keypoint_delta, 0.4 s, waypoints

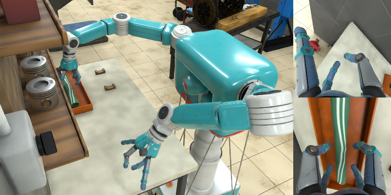R -384 748 1124, -16 99 -6, 93 13 -34, 73, tips 0 -43 123, 43 0 123, 0 43 123, -43 0 123. L -46 694 551, -59 77 -24, -72 -64 -28, 17, tips 0 15 123, 95 0 109, 0 -16 123, -96 0 109. Base. Camera 814, 1 60 80, 100 -1 0

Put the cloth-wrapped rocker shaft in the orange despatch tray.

R550451524504502499496500502t500500500i499500500m500499500r501500500 L500500500503503501497497499t500500500i501500498m500500500r500500500 B500500500
